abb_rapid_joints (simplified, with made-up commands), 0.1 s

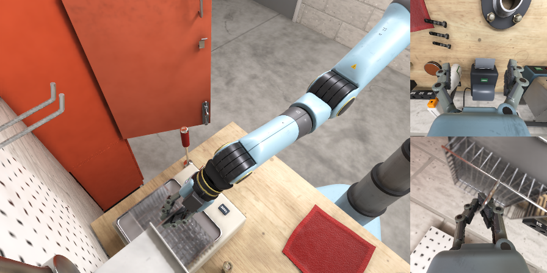R joints 54 4 43 -13 -55 -22, 782 -344 1057, 64 -26 -72, -20 85 -48, 0. L joints 53 0 62 0 -115 0, 614 241 1083, 0 0 -100, 0 100 0, 104. Torso joints 590. Camera 850 -119 1675, -39 -45 -80, -75 66 -1
T_ROB_R: MoveAbsJ [54.2,4.3,42.8,-12.9,-55.3,-21.9], v10, fine, tool0;
T_ROB_R: g_MoveTo 0.0;
T_ROB_L: MoveAbsJ [53.0,0.0,61.8,0.0,-114.5,0.0], v10, fine, tool0;
T_ROB_L: g_MoveTo 104.0;
Set_torso [589.8];

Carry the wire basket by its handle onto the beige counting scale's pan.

T_ROB_R: MoveAbsJ [54.1,4.3,42.8,-12.9,-55.3,-21.8], v10, fine, tool0;
T_ROB_R: g_MoveTo 18.0;
